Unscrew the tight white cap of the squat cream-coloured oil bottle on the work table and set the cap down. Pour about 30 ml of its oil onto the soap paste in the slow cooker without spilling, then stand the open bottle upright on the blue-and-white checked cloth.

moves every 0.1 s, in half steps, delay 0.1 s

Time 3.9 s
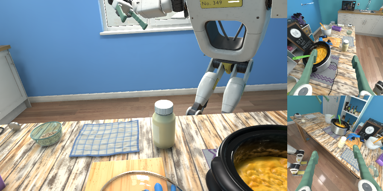C526 R489515479546552428433467434124e467497606 L613512375415549479484514598124e737512412

hold
R500500500506506491500 L498508501
R500500500514516478500 L497520502501500502500
R500500500523528462500 L492542503
R500500500532536448500 L486564505501500504500
R500500500538542439500 L478580508502500506500
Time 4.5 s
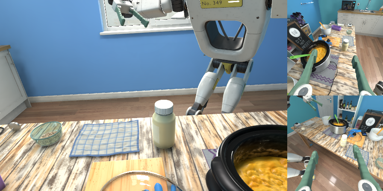C526 R489515479545552428419491443124e467498606 L611519375415548479483513598124e738514414

R500500500542546434500 L472586509503500508500
R500500500543550432500 L466586511502500506500
R500500500543550432500 L459584511503500505500e499514506
R500500500543548432500 L453578513503500505500e494504492
R499500498540546435500 L450570513502500506500e489496481
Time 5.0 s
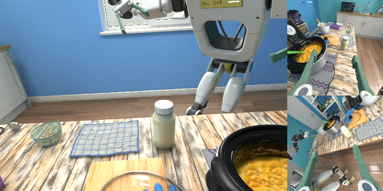C526 R489515479546552428420559492124e467499605 L602542378412544481483509598124e739522420

R500502500538544439500 L448562512502500506500e484494470
R500500500535538444500 L450552513502500506500
R500500500530534452500 L454542510501500504500
R500500500528532456500 L454536510501500504500
R500500500526530457500 L452534509502500503500
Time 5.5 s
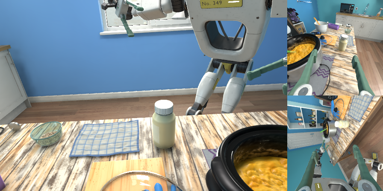C526 R489515479545552428466585540124e467501605 L588557381410540481483507598124e734522412

R500500500526530457500 L452530509502500503500e461548483
R500500500526530457500 L451526510501500504500e458576502
R500500500526530457500 L451526510501500504500e454582507
R500500500530534452500 L442528511502502503500e446582506
R500500500537542441500 L429534513503502505500e431590509
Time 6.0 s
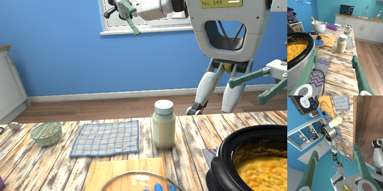C526 R489515479546552428516575564124e467501604 L575565384409537482482505598124e723536409

R500500500541548433500 L418538515502500506500e423592515
R500502500544548430500 L417542516502500506500
R500498500544548430500 L417540514503500505500
R500500500544550430500 L416542512503500505500
R500500500543550432500 L419544510503500505500
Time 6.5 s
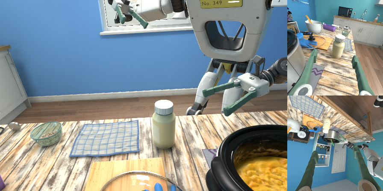C526 R489515479546552428577517561124e467503603 L552576388407533483483501599124e702560412

R500500500540546435500 L423544505
R500500500538542439500 L428542501
R500500500531536450500 L446532499
R500500500524526461500 L469520497
R501500502514514478500 L487510499
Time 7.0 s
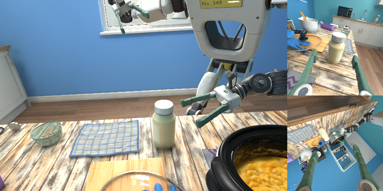C526 R489515479545552428586455522124e467505602 L534586389406531484483500599124e682571417

hold
R500500500
hold
L499500498
L492502498
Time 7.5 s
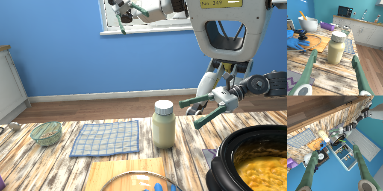C526 R489515479546552428584449517124e466506601 L533587389406532484483500599124e680572417

L482506498
L463514496
L445520492
L431524492
L427524490
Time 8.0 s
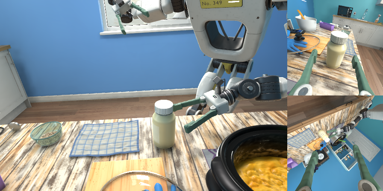C526 R489515479546552428584449517124e466506601 L523591387406531484483500599124e672574417

L438522492
L454516493498500501480
L468512496
L479508498
L489504498e485504510
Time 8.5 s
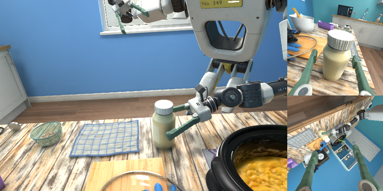C526 R489515479546552428584449517124e466506601 L509596386406531484483500599122e657574417

Le494504509
L500500500
L500500500500500500460
L500500500500500500460
L500500500500500500460
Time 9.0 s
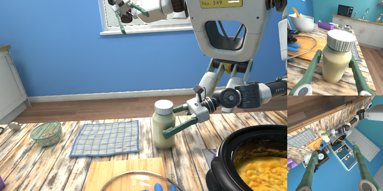C526 R489515479546552428584449517124e466505601 L508596385406531484483500599090e655575418

L500500500500500500460
L500500500500500500490
L500500500500500500490
L500500500500500500490
hold
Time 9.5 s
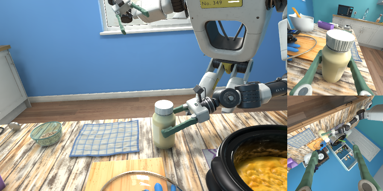C526 R489515479546552428584449517124e466505601 L508596385406531484483500599083e655575418

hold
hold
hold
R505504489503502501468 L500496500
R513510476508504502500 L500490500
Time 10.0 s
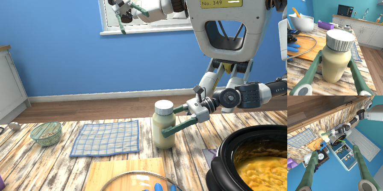C526 R489515479546552428584449516124e466505601 L508596385406531484483500599083e655575418

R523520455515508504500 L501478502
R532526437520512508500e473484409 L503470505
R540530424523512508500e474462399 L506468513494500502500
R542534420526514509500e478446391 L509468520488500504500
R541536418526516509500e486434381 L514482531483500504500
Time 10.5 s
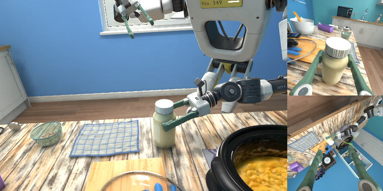C526 R497521463537566434587452500092e461503582 L509589387406530483483503599084e656575418

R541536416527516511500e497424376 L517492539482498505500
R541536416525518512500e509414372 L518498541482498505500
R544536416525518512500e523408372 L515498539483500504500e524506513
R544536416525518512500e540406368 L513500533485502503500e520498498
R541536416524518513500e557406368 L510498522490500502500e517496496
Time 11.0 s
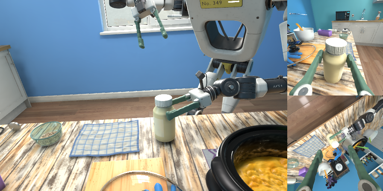C526 R508532440520584449590463476092e462481548 L513587398405523478482519597084e663578423

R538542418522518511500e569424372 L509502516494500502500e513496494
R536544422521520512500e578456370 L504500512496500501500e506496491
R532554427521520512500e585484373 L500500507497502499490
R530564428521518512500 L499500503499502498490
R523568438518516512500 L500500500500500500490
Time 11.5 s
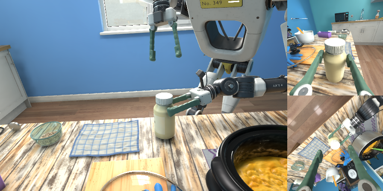C526 R518544419502594466587482454092e481465512 L515587401405521477482524596081e665577422

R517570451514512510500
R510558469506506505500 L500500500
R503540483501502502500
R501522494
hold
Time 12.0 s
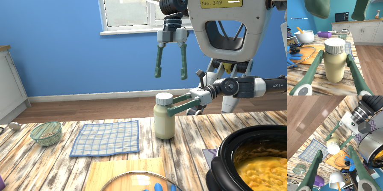C526 R520559409494597475584491446092e497471493 L515587401405521477482523596081e666577422

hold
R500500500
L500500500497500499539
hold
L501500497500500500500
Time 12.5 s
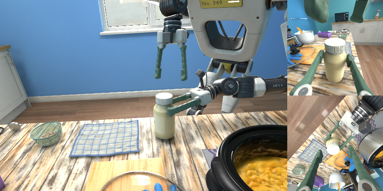C526 R520559409494597475584491446092e497472493 L515587401405521477482524595083e666577422

L500500500
hold
hold
hold
L499504498502500499500
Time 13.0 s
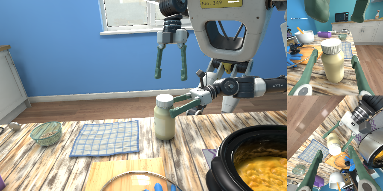C526 R520559409494597475584491446092e497472493 L515587401405521477482524595120e666577422

L495508496506500498500
L490516492515500497500
L488526489521500495500
L485532486524500496500
L484532487525500495488
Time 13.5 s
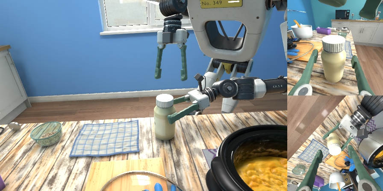C526 R520559409494597475584491446092e497472493 L512592399405526480482512598120e663576421

L487524492521500495500
L494514495512500496500
L498508497
L499502498502500499500
hold
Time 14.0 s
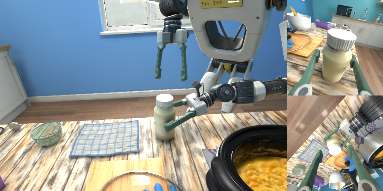C526 R521559409494597475584491446092e497472493 L510597397406531483483500598108e659576419

L500498500500500500460
L500498500500500500460
L500500500500500500460
L500500500500500500460
L500500500500500500490
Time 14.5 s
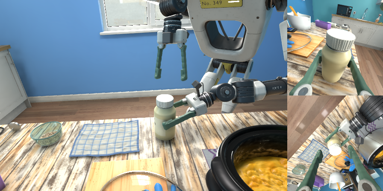C526 R520559409494597475584491446092e497472493 L510596397406531484483500598083e659575419

L500500500500500500490
L500500500500500500490
hold
hold
hold
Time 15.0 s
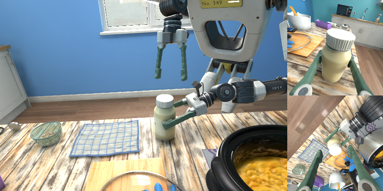C526 R520559409494597475584491446092e497472493 L510596397406531484483500598083e659575419

hold
L500492500
R499502498 L500486500498500501500
R496502498 L499478498492500503500
R495504496 L500476500485500503500
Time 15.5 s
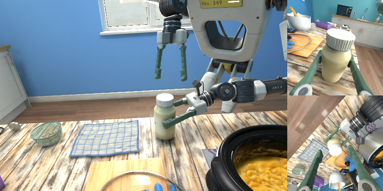C526 R520560408494597475584491446092e497472493 L510595397406530483483501598083e659575419

R495504496 L502476503479500505500
R494506495 L506478505477500506500
R492504496 L507482507477500506500
R495504496 L506488508482500505500
R496502498 L505492507488500504500
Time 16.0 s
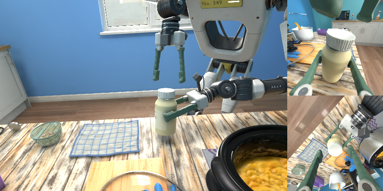C526 R518561407494597475584491446092e497473493 L511590398405522478482519596083e662576420

L503494505492500503500e504496492
R500500500 Le502494489
hold
hold
R499510498500500500492
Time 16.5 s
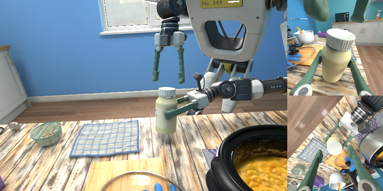C526 R518561407494597475584491446092e498473493 L511589399405520477482523595083e663576419

R498522494
R496536488e508518490
R495542486e508520487
R496538491
R498526494
